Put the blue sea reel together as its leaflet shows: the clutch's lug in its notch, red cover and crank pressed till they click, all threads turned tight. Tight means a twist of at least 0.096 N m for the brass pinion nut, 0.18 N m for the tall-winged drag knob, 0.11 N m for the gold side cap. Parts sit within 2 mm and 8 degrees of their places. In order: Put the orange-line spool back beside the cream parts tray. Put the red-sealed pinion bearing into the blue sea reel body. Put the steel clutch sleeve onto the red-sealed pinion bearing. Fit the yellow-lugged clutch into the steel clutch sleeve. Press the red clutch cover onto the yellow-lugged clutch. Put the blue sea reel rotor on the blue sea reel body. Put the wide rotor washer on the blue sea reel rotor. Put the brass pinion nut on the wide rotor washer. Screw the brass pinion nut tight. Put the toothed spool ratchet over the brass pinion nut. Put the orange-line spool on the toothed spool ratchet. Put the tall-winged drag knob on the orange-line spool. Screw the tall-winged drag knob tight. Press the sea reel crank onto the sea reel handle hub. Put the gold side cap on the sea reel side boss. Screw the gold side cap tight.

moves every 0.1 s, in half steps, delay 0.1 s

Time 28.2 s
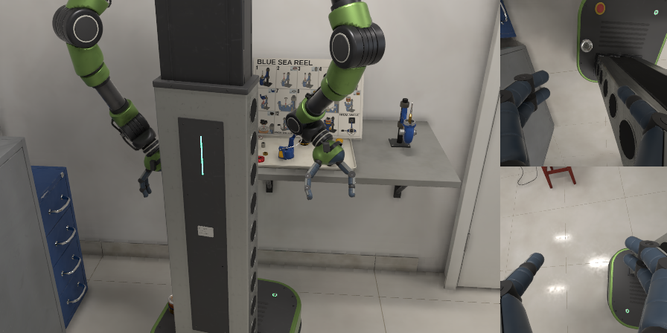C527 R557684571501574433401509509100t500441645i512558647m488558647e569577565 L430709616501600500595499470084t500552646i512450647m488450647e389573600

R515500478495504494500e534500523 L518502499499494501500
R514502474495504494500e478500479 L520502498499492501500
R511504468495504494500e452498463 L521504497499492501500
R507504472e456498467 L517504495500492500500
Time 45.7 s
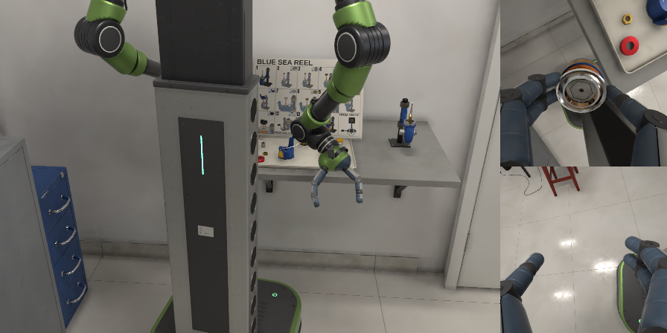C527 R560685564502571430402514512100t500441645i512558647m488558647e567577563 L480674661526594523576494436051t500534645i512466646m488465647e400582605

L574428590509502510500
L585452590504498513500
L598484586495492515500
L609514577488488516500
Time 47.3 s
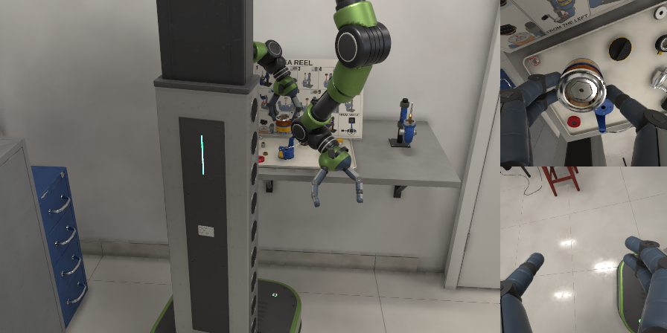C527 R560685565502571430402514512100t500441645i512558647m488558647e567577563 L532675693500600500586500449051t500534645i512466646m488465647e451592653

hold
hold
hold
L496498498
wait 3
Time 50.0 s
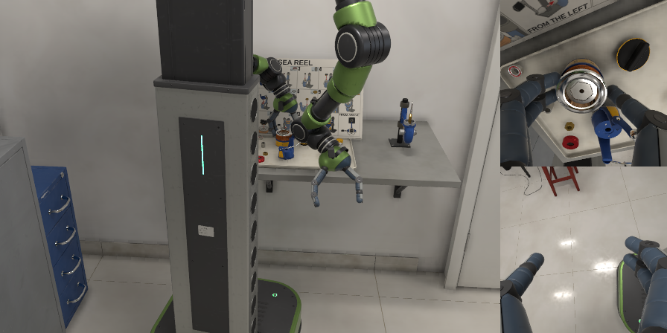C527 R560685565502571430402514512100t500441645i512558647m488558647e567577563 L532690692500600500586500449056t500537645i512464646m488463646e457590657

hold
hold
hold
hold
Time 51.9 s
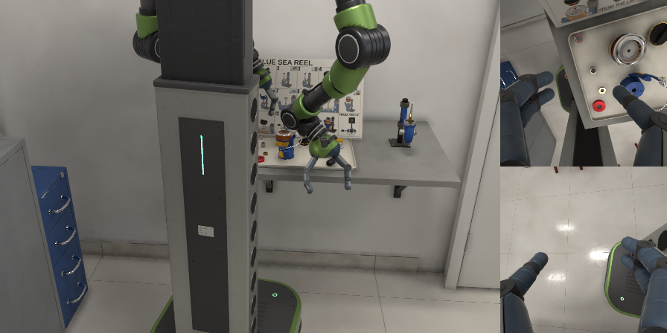C527 R554683588508581442400508498090t500446646i512553647m488553647e568581570 L502665689499600506591504460072t500545645i512456646m488456646e424594631

R440470645532472511500 L345508444503490524500
R433466643532472511500 L350524437500492527500
R427462640533474513500 L356540432500496530500
R423460635535476511500 L360550427499500531500
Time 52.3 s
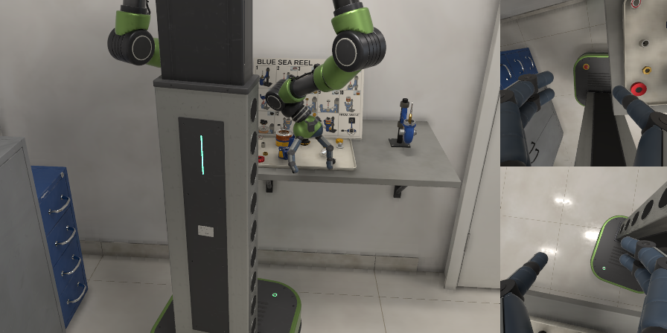C527 R544679613510590459402503482090t500446646i512553647m488553647e567584577 L477666680486599507592516465072t500545645i512456646m488456646e413589616

R419460634536478513500 L365558423496502531500
R418462632536480516500 L369562419493504531500
R415466632537482517500 L375564414490508531500
R414472631537484520500 L378562411490510531500
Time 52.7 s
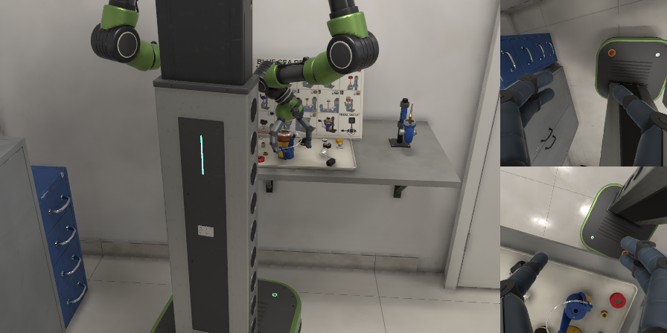C527 R530672636507598479404500470090t500446646i512553647m488553647e563588584 L454676667469595505588531463072t500545645i512456646m488456646e408585606

R414480631537488520500 L379560407489512529500
R415490632537490523500 L380556404489512529500
R419502637539494524500 L381552400487514528500
R425512640537496526500 L383548396486514526500
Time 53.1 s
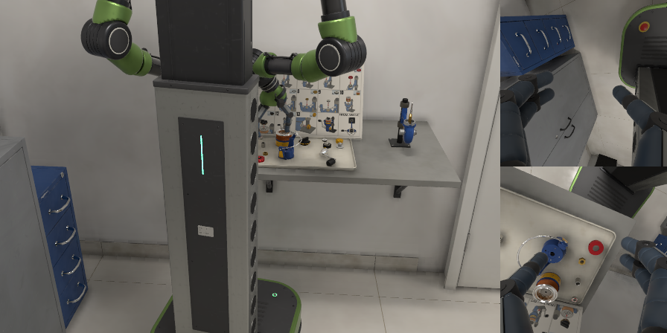C527 R515670658495600500407495463090t500446646i512553647m488553647e556591591 L434685651453588501579542455072t500545645i512456646m488456646e404580599

R432524641536500530500 L384542392485516525500
R442534640534502531500 L384538389482518525500e493476463
R452540637533504533500 L386532385481518523500e486476470
R465544627530506532500 L389526385481518523500
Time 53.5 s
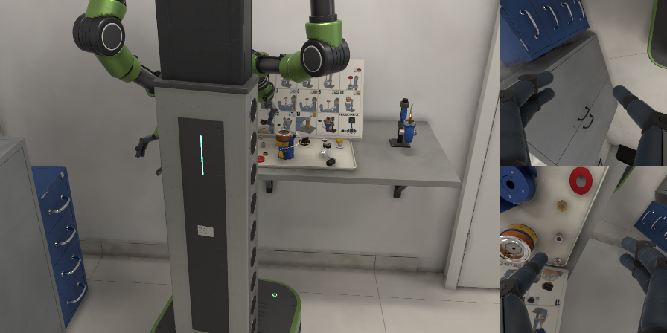C527 R503674682479596519409488461090t500446646i512553647m488553647e547594599 L414693633441581498567548444072t500545645i512456646m488456646e402576593

R477548597523506528500 L400518394482518519500
R487554563515506519500 L415510407484516515500
R496552531 L434506425487512512500
R500544511504502504500 L452502441490508509500
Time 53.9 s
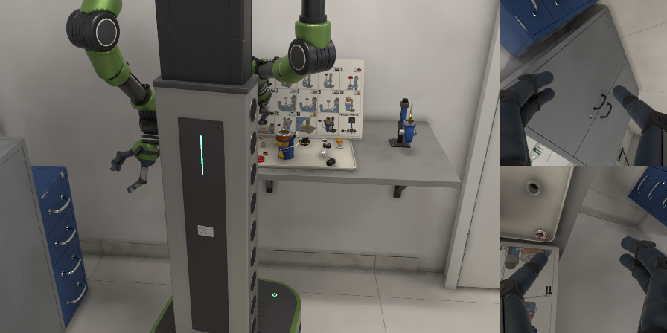C527 R498682698466589531410479462090t500446646i512553647m488553647e541595607 L397696615433574497556548433072t500545645i512456646m488456646e400573590

R501528501 L472500463
L487500482497502503500
hold
hold
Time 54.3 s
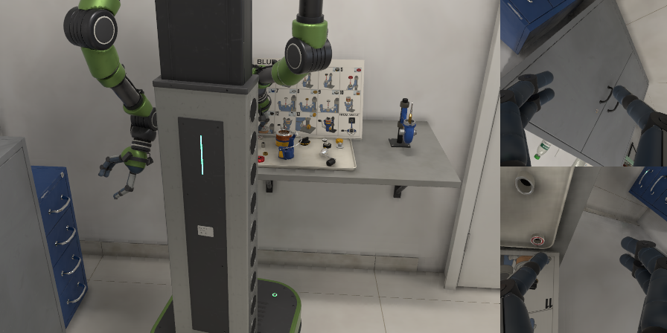C527 R498686699465588532410478462090t500446646i512553647m488553647e540595608 L392696609430572496553547429072t500545645i512456646m488456646e400572589

hold
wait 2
L503500500
L506500500
hold
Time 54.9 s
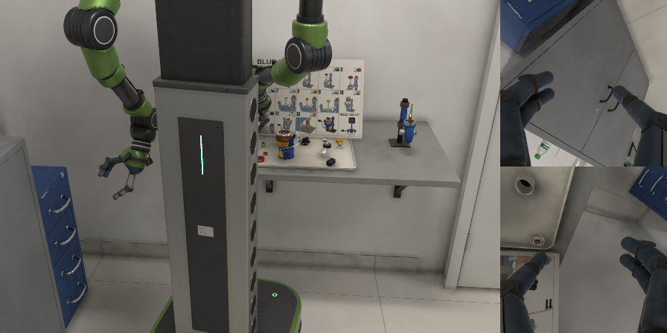C527 R498686699465588532410478462090t500446646i512553647m488553647e540595608 L393696609430572496552547429072t500545645i512456646m488456646e400572588

hold
hold
hold
R503512503
R503526506
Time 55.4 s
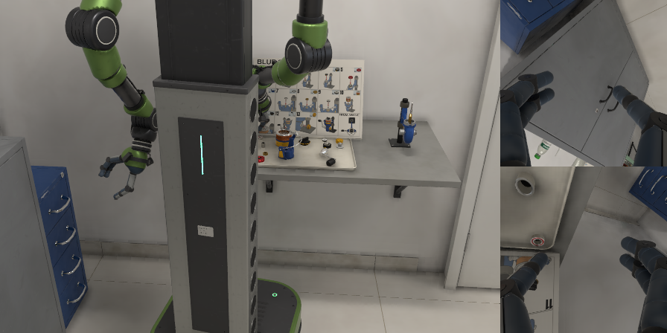C527 R498686699465588532410478462090t500446646i512553647m488553647e540595608 L393696609430571496553547429072t500545645i512456646m488456646e401572588

R503532506501500501500
R501530504
R501524501
R501518501
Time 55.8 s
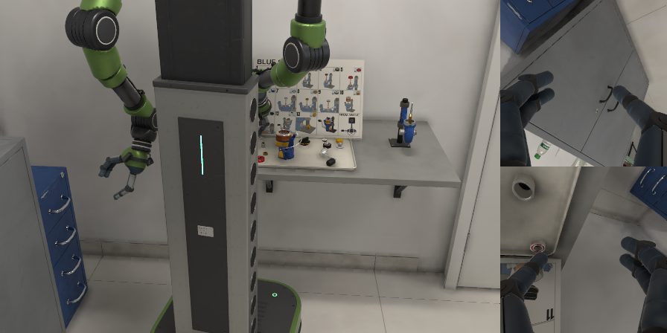C527 R498691700465588532410478462090t500446646i512553647m488553647e539595611 L393696609430572496553547429072t500545645i512456646m488456646e401572588

R501512499
hold
hold
hold
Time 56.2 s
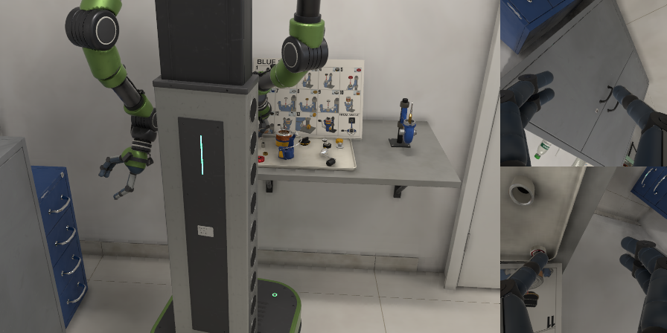C527 R498693700465588533410478462090t500446646i512553647m488553647e538595611 L393696609430572496553547429072t500545645i512456646m488456646e401572588

Rt500500499
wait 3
R500502500
R500504500
hold
Rt500500501
hold
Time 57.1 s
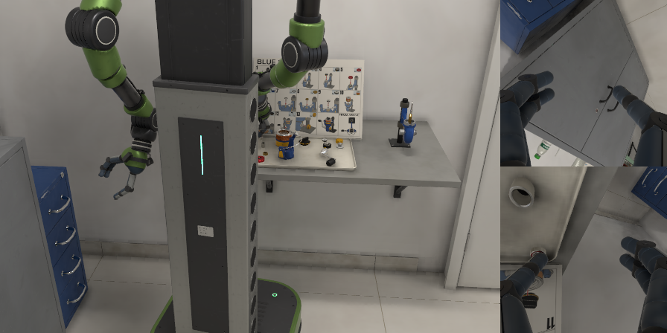C527 R498693700465588533410479462090t500446645i512553647m488553647e538595612 L393696609430572496553547429072t500545645i512456646m488456646e401572588

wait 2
R503504497
R503502494
R507502490t500499500
R509502486
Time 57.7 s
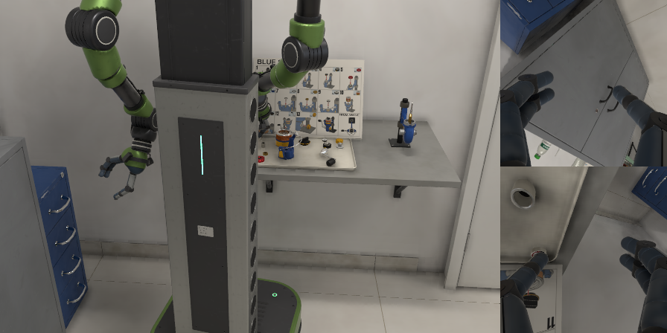C527 R498693699465588533410479462090t500446646i512553647m488553647e539595611 L393696609430572496553547429072t500545645i512456646m488456646e401572588

R512502484
R512502481
R512502481
R511502482
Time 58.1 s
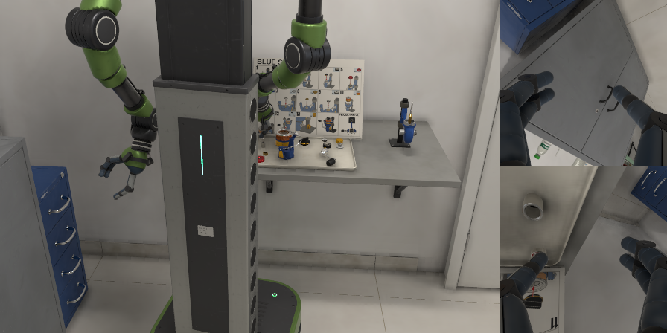C527 R500693697465588533410478462090t500446646i512553647m488553647e540595608 L393696609430572496553547429072t500545645i512456646m488456646e401572588

R511502482
R511502482
R509502483
R508502488
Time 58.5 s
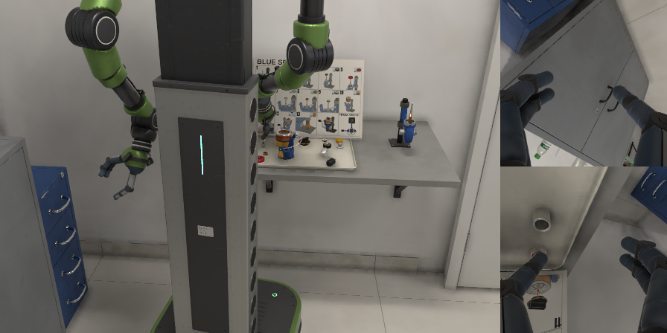C527 R502693694465588533410478462090t500446646i512553647m488553647e542594606 L393696609430572496553547429072t500545645i512456646m488456646e401572588

hold
hold
R503500497
R501496499
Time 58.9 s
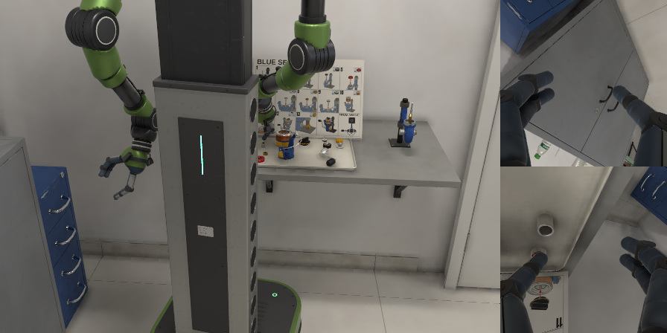C527 R502693693465588533410478462090t500446646i512553647m488553647e542594605 L393696609430572496553547429072t500545645i512456646m488456646e401572588

R501488499
R500480500
R500472500
R500468500
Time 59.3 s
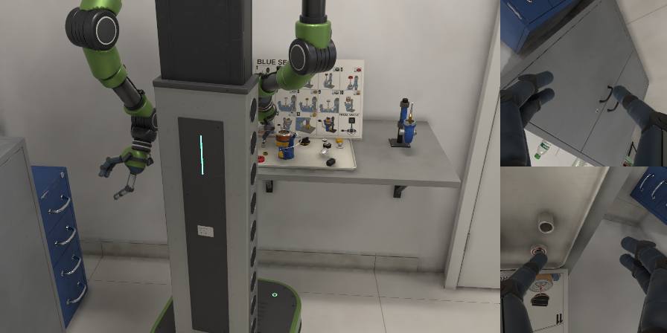C527 R502690693465588532410478462090t500445646i512553647m488553647e543594603 L393696609430572496553547429072t500545645i512456646m488456646e401572588

R500476500
hold
hold
hold
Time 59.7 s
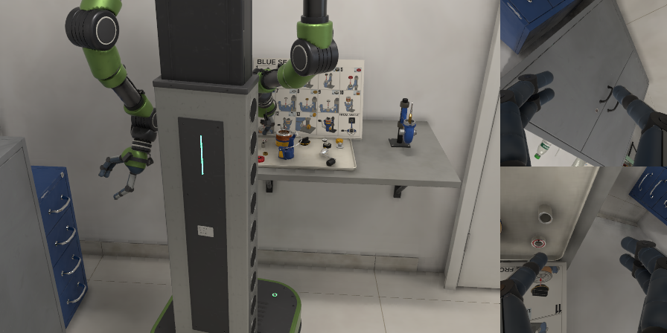C527 R502687693465588532410478462090t500445646i512553647m488553647e544594602 L393696609430572496553547429072t500545645i512456646m488456646e401572588

hold
R507494505494500497500t500508500i500492500m500492500
R512490510489502494500t500512497i500488497m500488497
R522494521479504489500t500512495i500488494m500488494
R531502525471506486500t500513487i500487487m500487487
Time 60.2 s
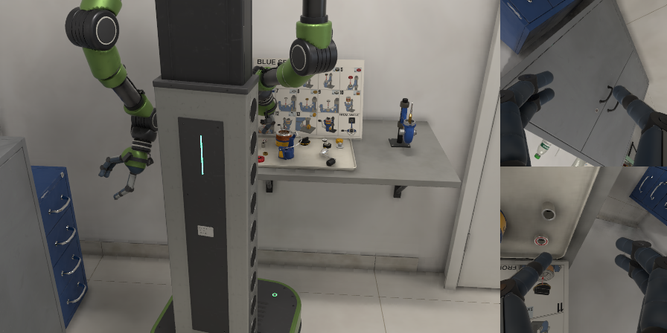C527 R504686694468590528409479464069t500456643i512542644m488542644e542594604 L393696609430572496553547429072t500545645i512456646m488456646e401572588

R538512530463508483500t500512486i500488486m500488486
R543518532456510481500t500511489i500489490m500489490
R540522529457510483500t500511495i500490496m500490496
R536522524462508486500t500510499i500490499m500490499
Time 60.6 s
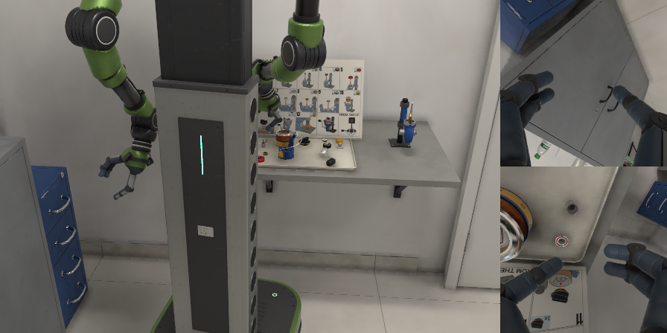C527 R511689699478597508406481473040t500470630i512528631m488528631e536594618 L393696609430572496553547429072t500545645i512456646m488456646e401572588

R526520514474506489500t500502499i500498499m500498499
R518518508483502494500t500509495i500493497m500493497
R510514502t500503500i500498500m500498500
Rt500509496i500493498m500493498
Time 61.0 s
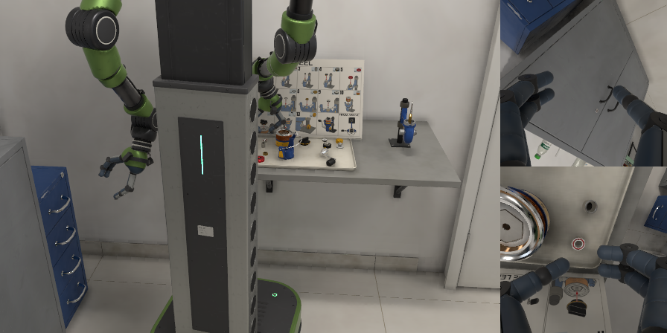C527 R514693701483598496404482478024t500479627i512521629m488521629e533593628 L393696609430572496553547429072t500545645i512456646m488456646e401572588

R501502499t500500502i500499501m500499501
Rt500504499i500497499m500497499
Rt500509496i500492497m500492497
Rt500501500i500499500m500499500
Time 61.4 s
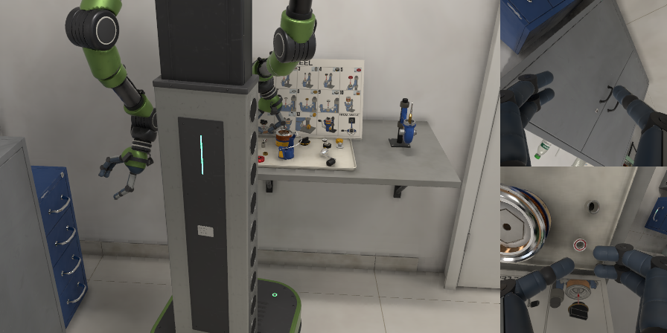C527 R514693701483598496404482478015t500484626i512517628m488517628e533593628 L393696609430572496553547429072t500545645i512456646m488456646e401572588

R500508500t500496503i500502502m500502502
R499522499500502500500
R499534499
R500536500
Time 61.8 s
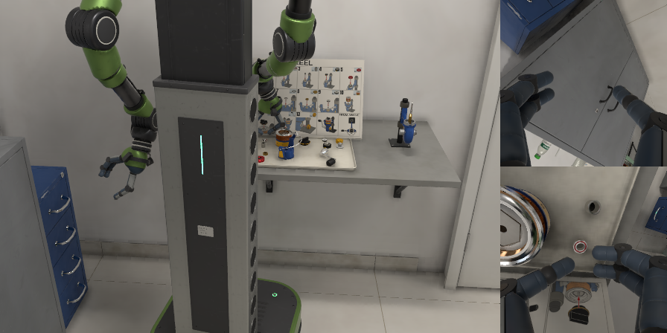C527 R514696701483598496404482478020t500481629i512518630m488518630e532592630 L393696609430572496553547429072t500545645i512456646m488456646e401572588

R501532499
R501522499
R501514499
hold
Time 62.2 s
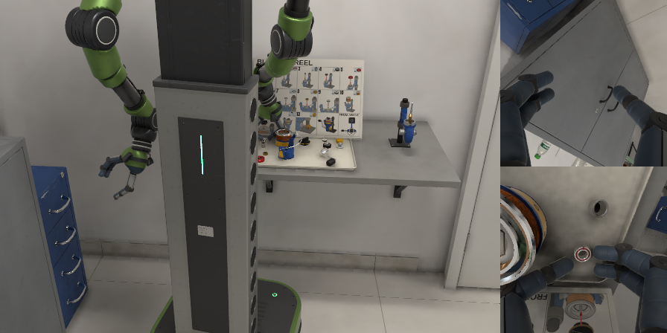C527 R514700701483598496404483478020t500481629i512518630m488518630e531591634 L393696609430572496553547429072t500545645i512456646m488456646e401572588

hold
R500504497500500500500
hold
Rt500499502
Rt500498502
hold
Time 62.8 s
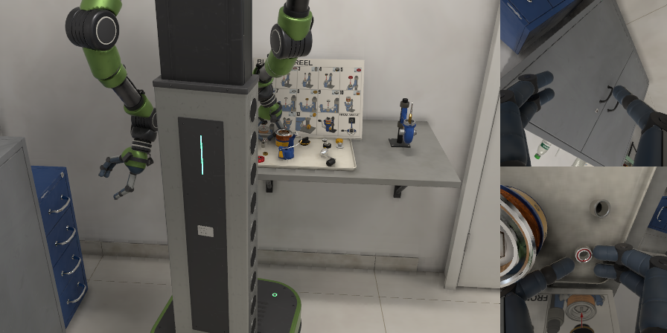C527 R514700701483599496404483478019t500482629i512518630m488518630e530591634 L393696609430572496553547429072t500545645i512456646m488456646e401572588

R499502499t500502502i500496500m500496500
Rt500503501i500495500m500495500
R499500499t500504501
Rt500504500i500495500m500495500
Rt500504500i500495500m500495500
R501500499t500499500i500500499m500495500
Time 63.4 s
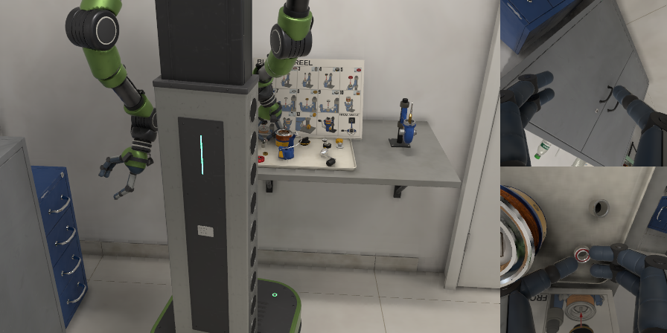C527 R514700701483599496404483478010t500486629i512514631m488512630e530591634 L393696609430572496553547429072t500545645i512456646m488456646e401572588

Ri500500499m500495500
Rm500495500
Rm500495500
Rt500502499i500498499m500500499
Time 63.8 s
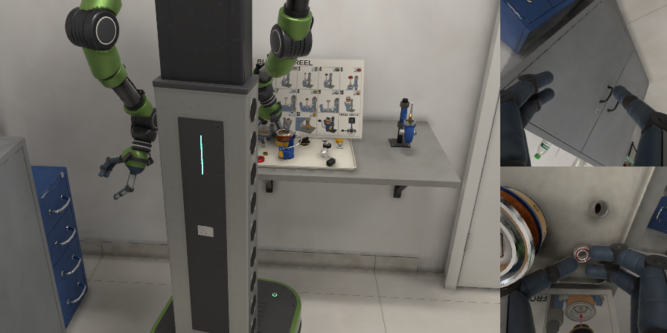C527 R514700701483598496404483478008t500485629i512514631m488507631e530591634 L393696609430572496553547429072t500545645i512456646m488456646e401572588

Rt500503499m500501499
Ri500497499m500501499
hold
Rt500501500
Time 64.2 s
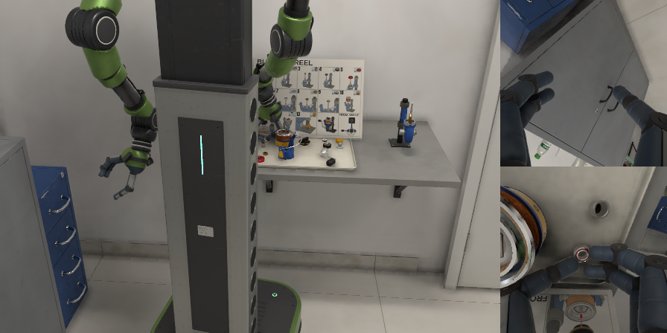C527 R514700701483598496404483478006t500487628i512514631m488506629e530591634 L393696609430572496553547429072t500545645i512456646m488456646e401572588

hold
hold
hold
R500498500t500502499
R500496500
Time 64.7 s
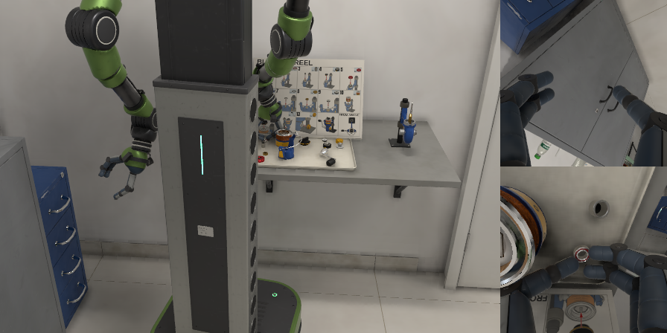C527 R514700701483598496404483479007t500486629i512514631m488506629e530591634 L393696609430572496553547429072t500545645i512456646m488456646e401572588

hold
R501496499
R501494499t500501500
R501492499
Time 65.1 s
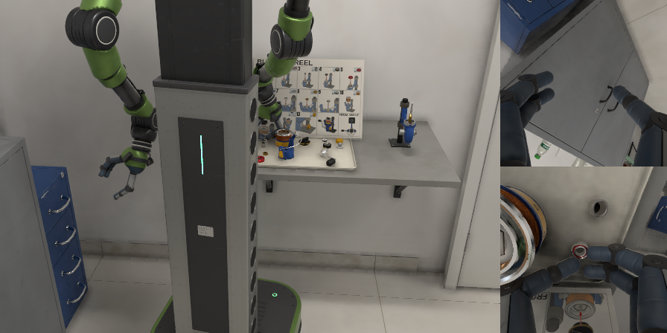C527 R514700701483598496404483478004t500488628i512512630m488506629e531591633 L393696609430572496553547429072t500545645i512456646m488456646e401572588

R501490499t500501500i500499500m500499500
R501486499
R501484499t500503501i500496501m500498501
hold
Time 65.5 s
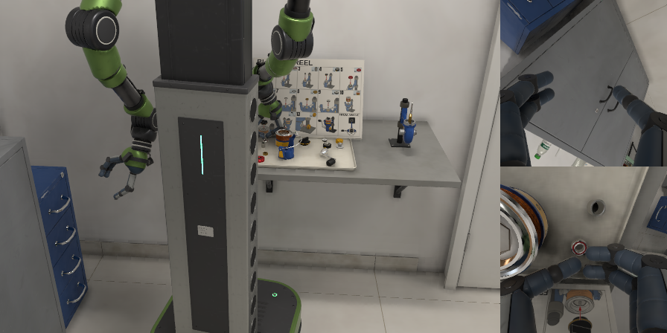C527 R514698701483598496404483479001t500489628i512510630m488506630e531592631 L393696609430572496553547429072t500545645i512456646m488456646e401572588

Rt500503502i500496501
Rt500504501i500495500
Rt500501500i500499500m500499500
R501498499t500498499i500502499m500501500
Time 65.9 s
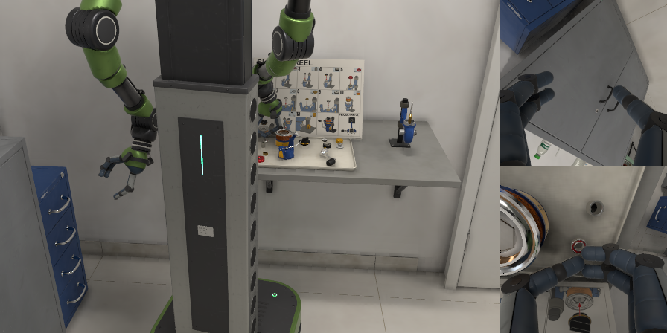C527 R514697701483598496404483479000t500493630i512505631m488505631e531592631 L393696609430572496553547429072t500545645i512456646m488456646e401572588

R501494499t500492500i500508500m500507500
R503492497t500489500i500511500m500513500
R503492494t500490500i500510500m500513500
R505494493
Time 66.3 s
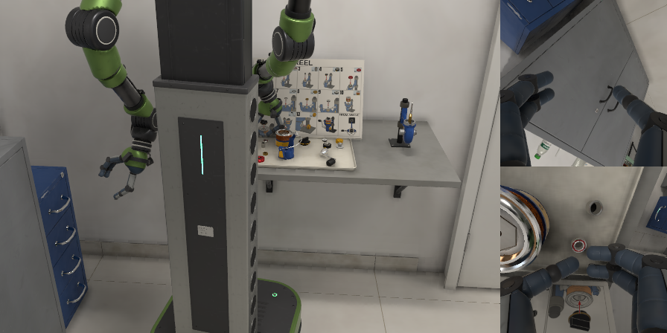C527 R514696700483598496404483478015t500483629i512515630m488515630e532592630 L393696609430572496553547429072t500545645i512456646m488456646e401572588

R506496492m500504500
hold
hold
R501498499
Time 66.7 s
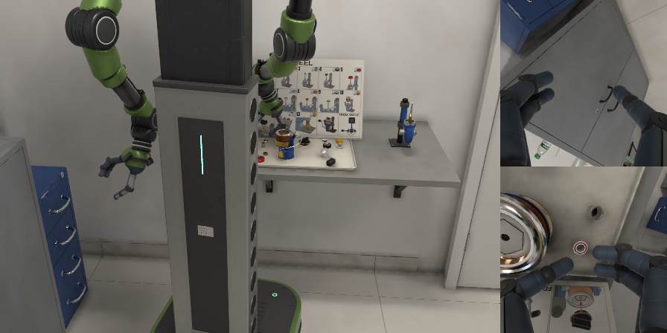C527 R515695699483598496404483479021t500480629i512518630m488518630e532593628 L393696609430572496553547429072t500545645i512456646m488456646e401572588

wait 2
R501510499500498500500
R500520497
R500524497
R501524499
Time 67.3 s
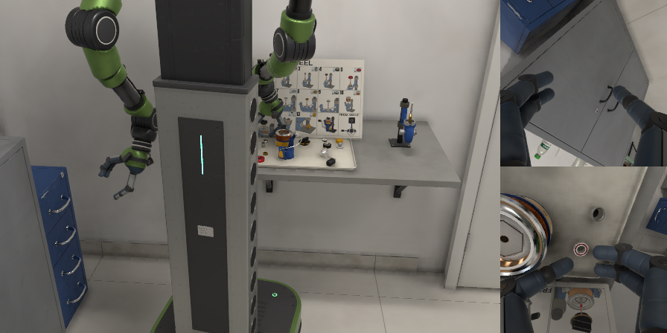C527 R515697699483598496404483478021t500480629i512518630m488518630e532592630 L393696609430572496553547429072t500545645i512456646m488456646e401572588

R501518499
R501514499
hold
hold
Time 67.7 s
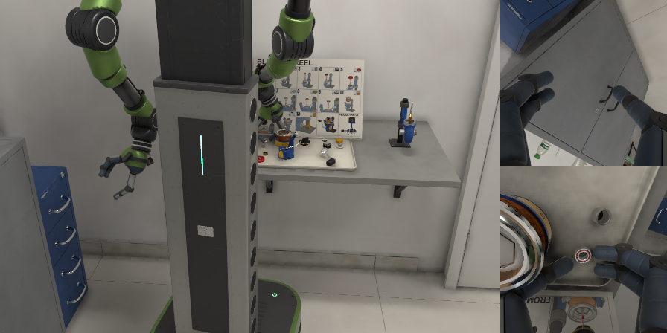C527 R515700699483599496404483478020t500481629i512518630m488518630e531592632 L393696609430572496553547429072t500545645i512456646m488456646e401572588

hold
hold
Rt500504501i500495500m500495500
hold
Rt500504501m500495500
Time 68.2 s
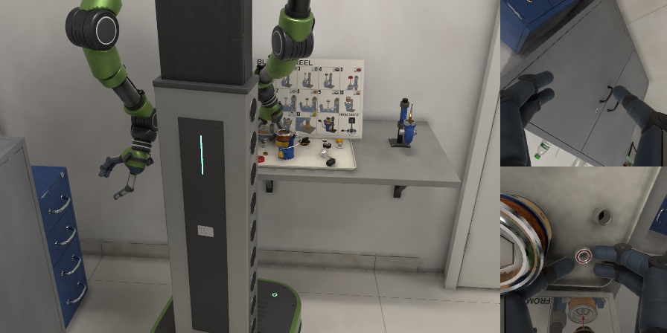C527 R515700699483599496404483478014t500484629i512515630m488515631e531592632 L393696609430572496553547429072t500545645i512456646m488456646e401572588

Rt500504500i500495500m500495500
Rt500499500i500500501m500495500
Ri500500499m500495500
Rt500499500i500500499m500495500
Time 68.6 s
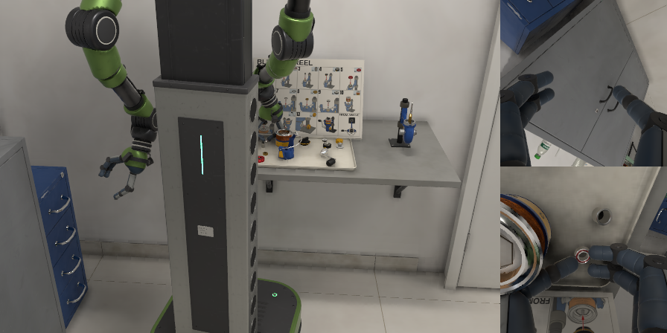C527 R515700699483599496404483478010t500485629i512514631m488510631e531592632 L393696609430572496553547429072t500545645i512456646m488456646e401572588

Rm500495500
Rm500500499
Rt500502499i500498499m500500499
hold
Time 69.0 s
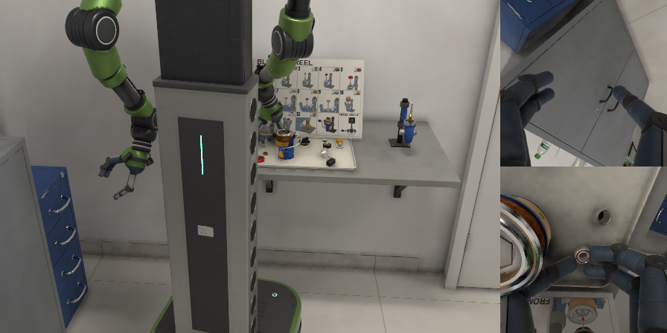C527 R515700699483599496404483478008t500485629i512514630m488507630e531592632 L393696609430572496553547429072t500545645i512456646m488456646e401572588

Ri500497499
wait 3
Rm500499500
hold
hold
R501498499
hold
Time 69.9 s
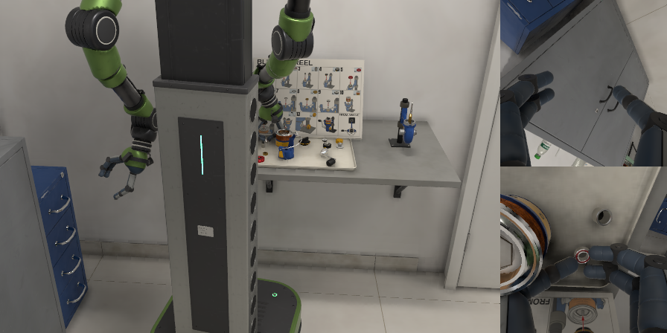C527 R515700699483598496404483478007t500485628i512514631m488506630e531592632 L393696609430572496553547429072t500545645i512456646m488456646e401572588

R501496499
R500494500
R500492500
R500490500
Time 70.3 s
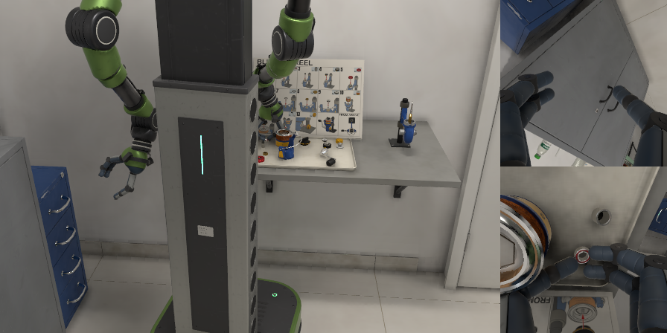C527 R515700699483599496404483478007t500485628i512514631m488506630e532592631 L393696609430572496553547429072t500545645i512456646m488456646e401572588

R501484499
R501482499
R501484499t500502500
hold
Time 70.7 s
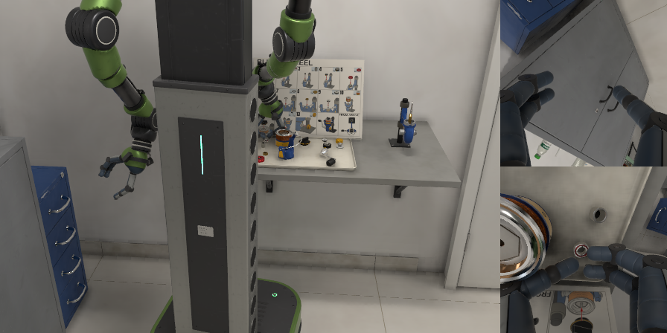C527 R515697699483599496404483478005t500487628i512512630m488506630e532592629 L393696609430572496553547429072t500545645i512456646m488456646e401572588

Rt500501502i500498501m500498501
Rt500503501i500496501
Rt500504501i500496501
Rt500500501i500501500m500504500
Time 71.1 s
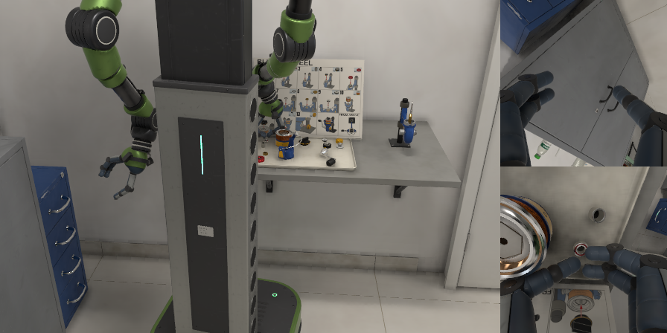C527 R515697699483598496404483478000t500489629i512509631m488505631e532593629 L393696609430572496553547429072t500545645i512456646m488456646e401572588

Rt500491500i500510500m500514500
hold
hold
hold
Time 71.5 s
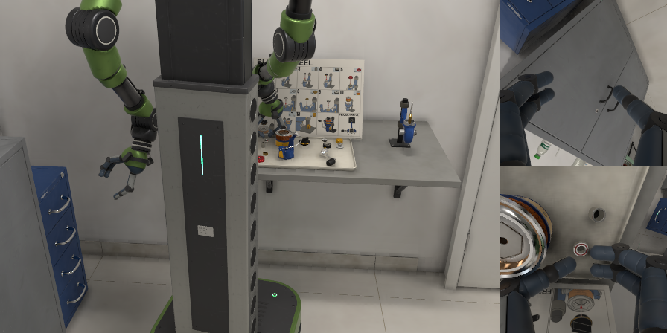C527 R515697699483598496404483478019t500481629i512518631m488517631e532593629 L393696609430572496553547429072t500545645i512456646m488456646e401572588

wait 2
R502500496
R503500492500500497500
R503500489
R503502489
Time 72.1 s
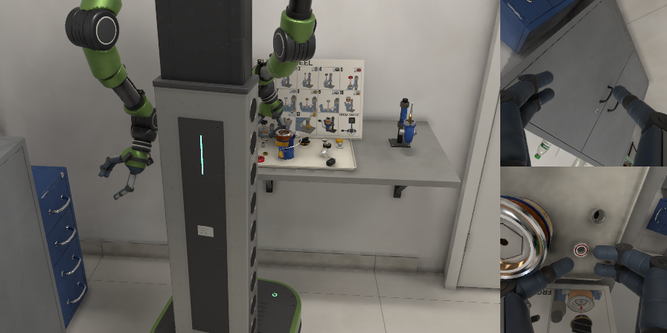C527 R515697698484599496404483478021t500481629i512519631m488519631e532593628 L393696609430572496553547429072t500545645i512456646m488456646e401572588

R503506492501502499500
R503512494
R503516497
R501518499500500500500
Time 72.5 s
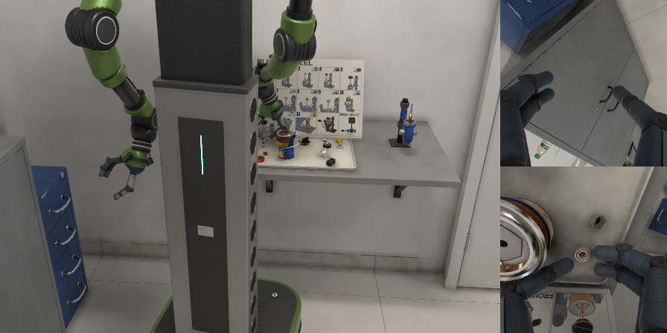C527 R516698697485599497404484478021t500481629i512519631m488519631e532593628 L393696609430572496553547429072t500545645i512456646m488456646e401572588

R500516500
R500512500
hold
hold
